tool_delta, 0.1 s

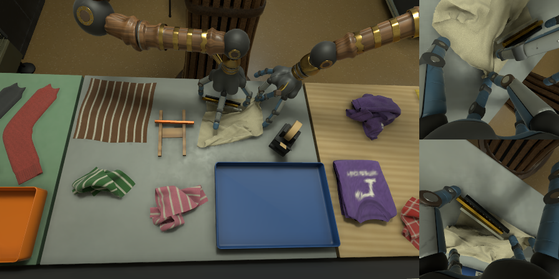R 110 774 497, 0 100 0, 97 0 -24, 165, tips 0 -93 179, 146 0 158, 0 92 179, -142 0 161. L 266 772 500, -45 89 -1, -89 -45 -8, 0, tips 0 11 182, 116 0 177, -2 -4 181, -115 0 177. Base. Camera 800, 6 93 37, 100 -7 0

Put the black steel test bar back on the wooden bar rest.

R501502508500500500501t500501499m500500500r497500497 L500500500t500468479i500500500m501541472r500500500 B500500500
